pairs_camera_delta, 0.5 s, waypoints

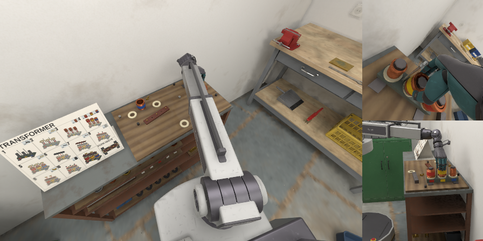R 107 -286 1072, 0 57 82, 78 -52 35, 50, tips 15 14 122, 20 78 123, 4 80 123, -12 72 120, -27 73 108. Base. Camera 837, 0 -57 -82

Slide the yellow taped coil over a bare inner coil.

position x=-1 y=+5 z=+6 grip=-15 thumb thumb_x=+0 thumb_y=+9 thumb_z=-1 index index_x=+0 index_y=-5 index_z=+0 middle middle_x=+0 middle_y=-4 middle_z=-1 ring ring_x=+0 ring_y=-1 ring_z=+0 little little_x=+0 little_y=+1 little_z=+0 | base forward=+0 left=+0 turn_left=+0.0
